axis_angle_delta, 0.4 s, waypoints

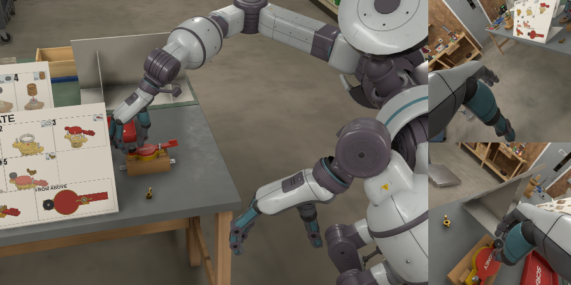R 836 -93 88, 2 1 -100, 88 47 3, 32, tips 21 32 153, 34 84 155, 9 85 155. L 479 496 265, 0 0 -100, -100 0 0, 119, tips 21 14 152, 30 -130 154, 6 -130 154. Base. Camera 606 1170 925, -1 -83 -55, -100 1 0

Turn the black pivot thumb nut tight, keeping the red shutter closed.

right position: 0.1 -0.2 0.0; rotation: 0.03 -0.01 1.00 30.4; gripper: 3.2; thumb: 0.0 0.0 0.0; index: 0.0 -0.1 0.0; middle: 0.0 0.0 0.0
left position: 0.0 -0.1 0.0
base: 0.0 0.0 0.0
